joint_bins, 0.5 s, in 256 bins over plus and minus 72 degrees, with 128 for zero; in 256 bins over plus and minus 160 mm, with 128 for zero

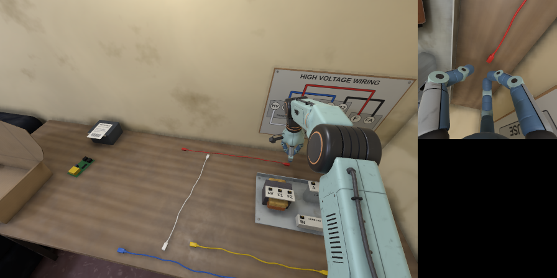R joints 6 59 50 -12 64 16, 654 -125 91, -2 -20 -98, 96 -29 4, 19, tips 0 -36 147, 7 4 146, -8 4 147. Torso joints 289. Base. Head 3 44. Camera 53 214 744, 72 4 -70, 5 -100 0

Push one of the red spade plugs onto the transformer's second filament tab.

128 148 97 130 142 125 34 128 128 128 128 128 128 128 128 128 128 128 128 128 128 128
